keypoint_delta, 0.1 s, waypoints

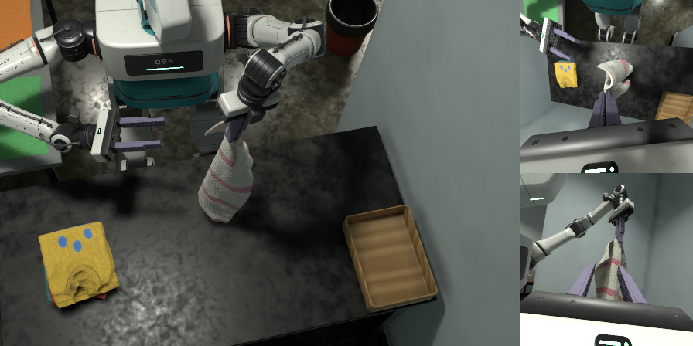R -140 1491 806, 95 -30 -7, -8 0 -100, 53. L 40 1370 741, -20 98 -6, 87 21 46, 3. Base. Camera 1882, 7 90 43, 100 -7 0

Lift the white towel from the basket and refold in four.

R500501501500500498499500498 L500500501496499496504501500 B500500500
